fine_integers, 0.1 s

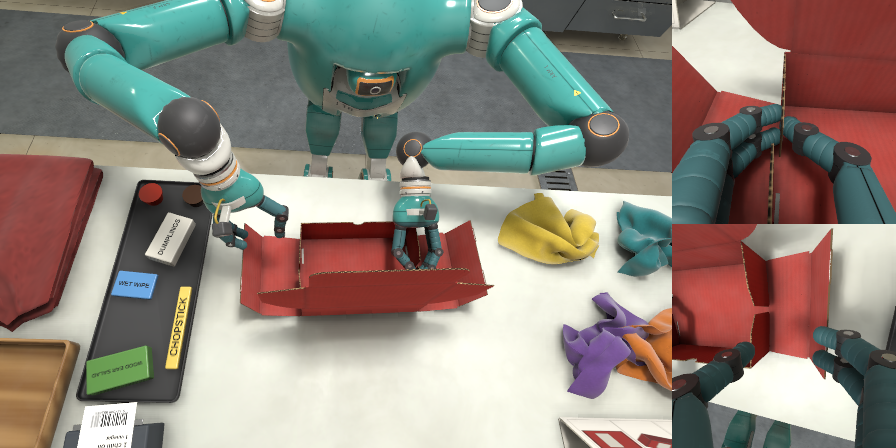R 544 -198 144, 17 28 -95, 10 -96 -26, 50, tips 0 -34 145, 12 33 147, -12 33 147. L 566 99 51, 88 7 -47, 9 -100 1, 0, tips 0 5 145, 12 -8 146, -12 -8 146. Base. Camera 807 -104 742, -44 6 -90, -2 100 7
54398,-19822,14416,-28528,-1131,-2722,4999,0,-3412,14539,1151,3290,14693,-1152,3304,14687,56578,9861,5123,-26619,-1264,-15968,0,0,483,14494,1152,-794,14606,-1151,-825,14592,0,0,0

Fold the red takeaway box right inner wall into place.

56216,-24019,13554,-27554,-1416,-3158,5012,0,-3440,14606,1152,3299,14687,-1152,3315,14681,56634,9920,4404,-26230,-1270,-16380,0,0,-1909,13062,1151,1095,13620,-1151,921,13740,0,-7,0
